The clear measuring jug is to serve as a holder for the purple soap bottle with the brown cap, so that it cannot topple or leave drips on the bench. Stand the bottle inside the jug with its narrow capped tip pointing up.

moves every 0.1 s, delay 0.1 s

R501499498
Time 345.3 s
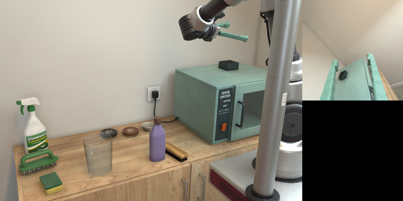C520 R593541565580513558550540423096e588492461

R498501496499499500500
R493506494498496499500
R486512492496492499500
R478518490494489498500
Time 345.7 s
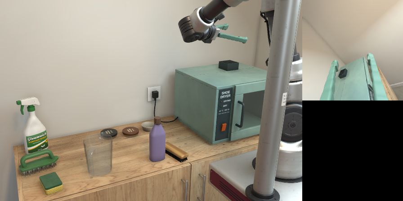C520 R591543564578513561553538424096e588492461

R475521488492487497500
R474522488491485497500
R475521489490485498500
R476521489490485498500
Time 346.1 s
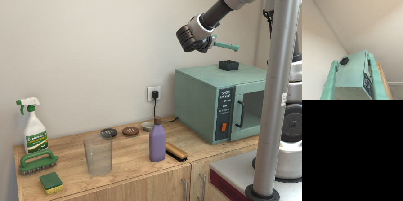C520 R578554560562520576572525435096e591491458

R476521489491485498500
R477520490491485498500
R478519490490485498500
R478519490490485497500
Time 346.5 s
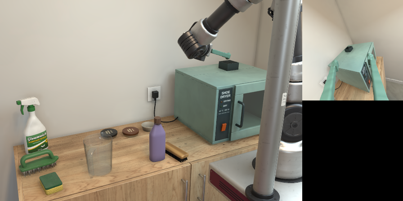C520 R567563557544529585586513451096e595490457

R478519490490485497500
R478519491490485498500
R480518491491485498500
R480518490491484498500
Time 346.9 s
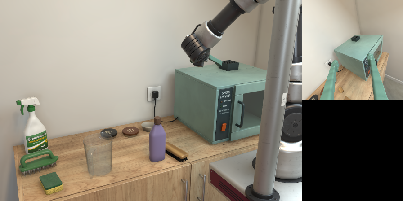C520 R558571554529538588594504467096e598490456

R479519490490484498500
R479519490490485497500
R480519491491485497500
R480519491491484498500
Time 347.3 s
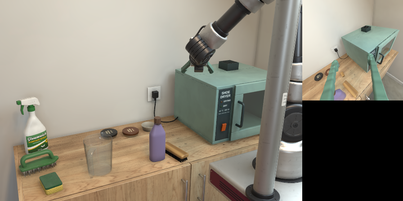C520 R549580551510549586599497490096e601490456

R480519490490484498500
R479519490490485498500
R478519491490485497500
R479519491491485497500
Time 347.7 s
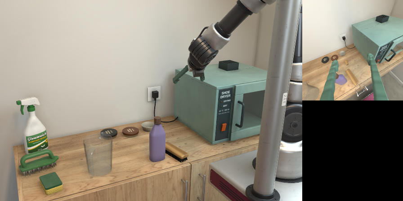C520 R540589547493561579599493514096e602490456

R479520490491484498500
R479521490490484498500
R478522491490484498500
R478524491490485497500
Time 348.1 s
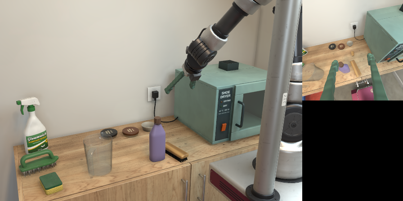C520 R530598544479572566592493538096e598490457

R481526490491486497500
R483523491492488498500
R485521492493489498500
R485520494494490499500
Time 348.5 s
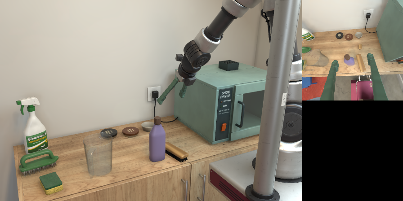C520 R521608542470581551583495556096e589491460

R487520495495491499500
R488519496496491499500
R489518496496492499500
R491515498497493500500
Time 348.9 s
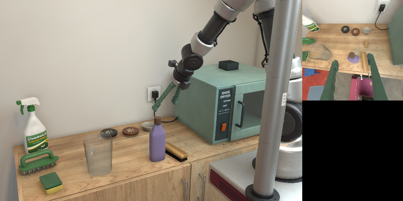C520 R515615542466585540574498567096e584493469

R494512500497494500500
R497507499
hold
hold
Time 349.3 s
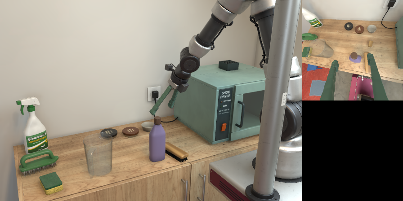C520 R513619542464587534570501572096e584496478

hold
hold
hold
R501502497
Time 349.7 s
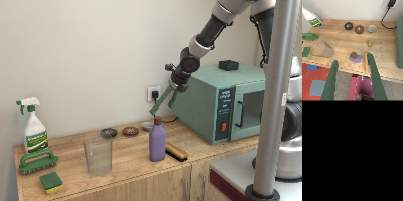C520 R513619542464586534570501572096e584496478

hold
R501501497
hold
hold
R499506500501500499470
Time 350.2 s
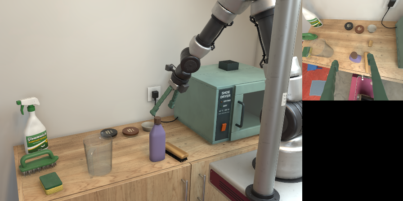C520 R513619542464586535570501572096e584496478

R498513502
R496521505
R494526507500500500500
R493526507
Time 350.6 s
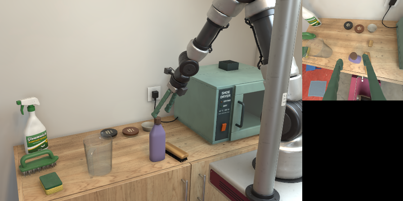C520 R512626545464587535570500572066e575499481

R493523507
R495517504
R497512501
R499507499
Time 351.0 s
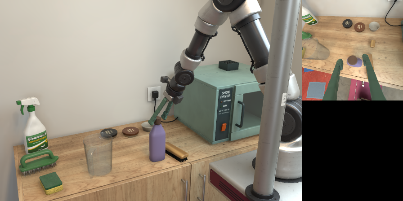C520 R509634548464587534570500572066e567503483

hold
hold
hold
hold
hold
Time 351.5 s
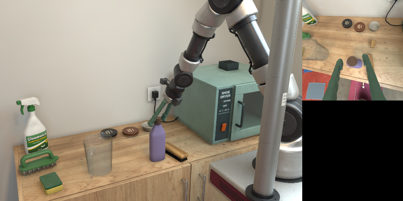C520 R508635549464587534570500572066e565504483

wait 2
R500501496500500500460
R500501496500500500460
R501501497501500500460
R501501497501500500460
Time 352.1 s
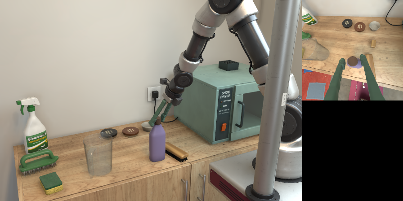C520 R508635548464587534570501572037e565504483

R501501497500500499471
hold
R501498497
R501492496
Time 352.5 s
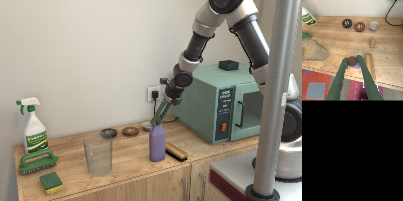C520 R508635549464587534570501572028e565504483

R500481496501499500500
R501469498
R500459498501499501500e540495522
R499454497500497501500e539496520
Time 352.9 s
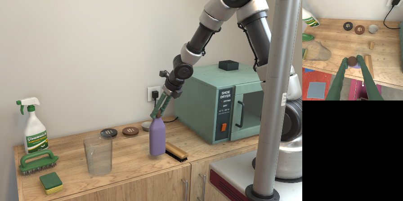C520 R508625549464587535570500572028e574500484

R495453494500495500500e533499518
R489451493500494500500e524501515
R482453492500494501500
R474456489499494501500
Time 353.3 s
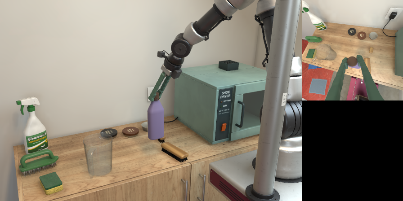C520 R505604547463587533565499576028e591496482

R468462487500494501500
R461470485500494501500
R457481483500494501500
R454489482500493501500
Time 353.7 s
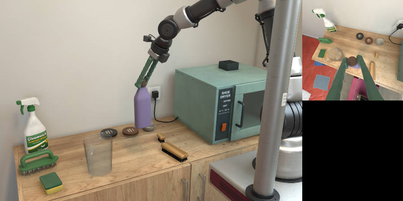C520 R490590542460587529558500582028e591495482

R453494481500493501500
R453497481500494501500
R453498481501494501500
R453499481501494501500
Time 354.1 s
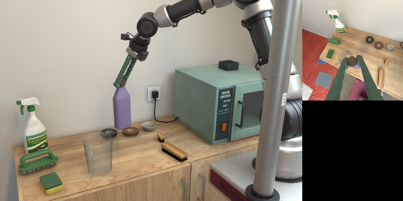C520 R469588535457587524549500587028e580501489

R456501482500495501500
R462505484500496501500
R471508487500497501500
R483509491
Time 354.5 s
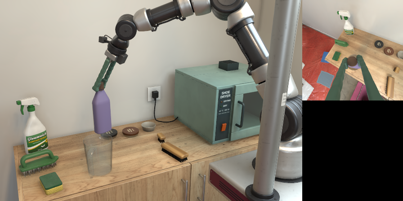C520 R449591528455587521543500590028e563510494

R493507495501499501500
hold
hold
hold
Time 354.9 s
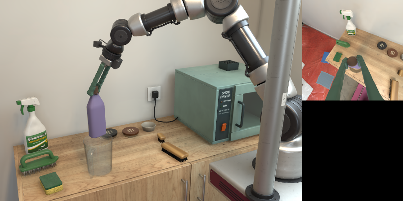C520 R447594527455586522542499591028e561511494

hold
hold
R501497498
hold
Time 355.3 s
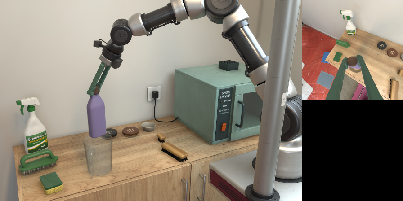C520 R447593527455586521542500591028e561511494

R502497498
hold
R501498498
R501499498
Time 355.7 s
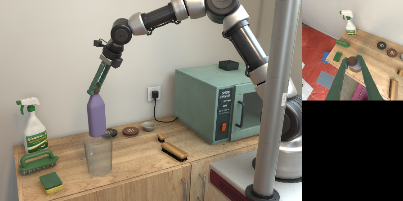C520 R447593527455586521542500591028e561511494

R501504498
R501511499
R500520499
R500529499
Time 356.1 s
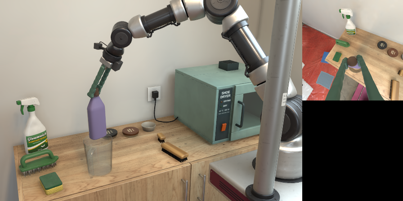C520 R447597527455586521542500591028e560511494

R500534499
R501536498
R501536498
R501538497e479524514
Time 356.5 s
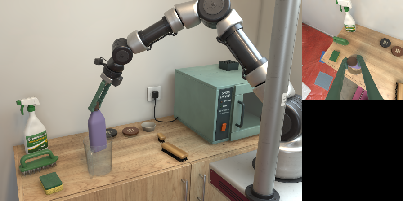C520 R446612527455586521542500591028e556515496

R501536498500500500500e479524513
R502533498
R502526498
R501519498
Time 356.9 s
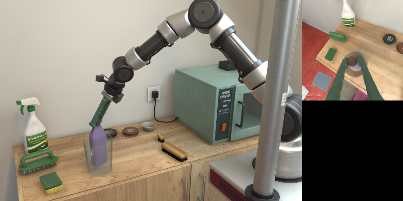C520 R446628527454587521542500591028e550520496

R501512497
R502508498
R501504497
R501501497
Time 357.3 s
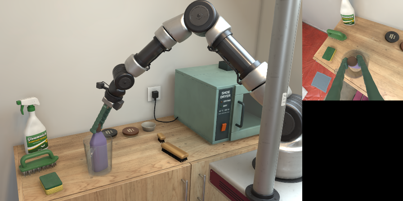C520 R446634527454587521542500591028e546522496

hold
hold
R501499498500500500540
R501499498500500500540
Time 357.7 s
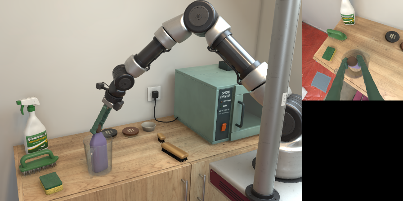C520 R446634527455587521542500591028e546522495

R501500498500500500540
R501500498501500500520
hold
R501500497
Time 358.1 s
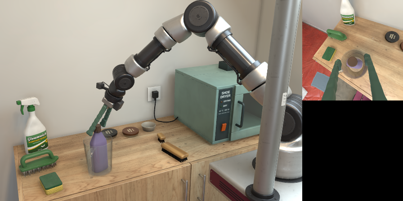C520 R446634527454586521542500591077e546522495

R502500498500500500500
R503496497
R506491496
R510482493
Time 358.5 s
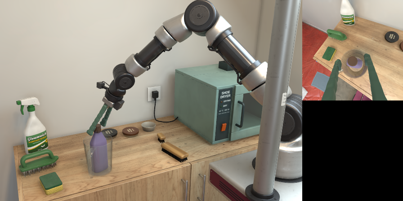C520 R447633527454586521542500591077e547522495

R513474492
R516467491
R519464490
R517465490
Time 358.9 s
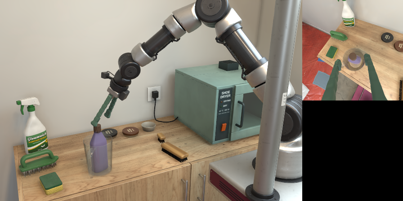C520 R453621524454586521542500591077e554514493

R514470491
R510478493
R507486496
R504493497
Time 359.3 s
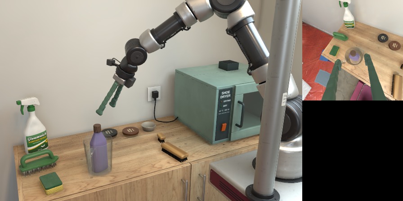C520 R458609522454586521542500591077e564507490

hold
hold
hold
R500499499
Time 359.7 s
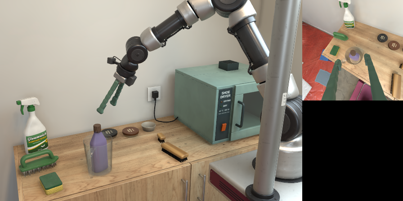C520 R459608521454586521542500591077e566506490

hold
hold
hold
hold
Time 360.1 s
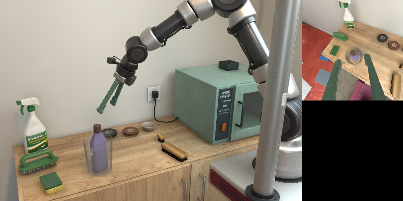C520 R459608522454587521542500591077e566506490

hold
hold
hold
hold
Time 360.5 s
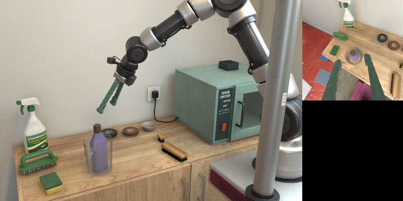C520 R459608522454586521542500591077e566506490

done
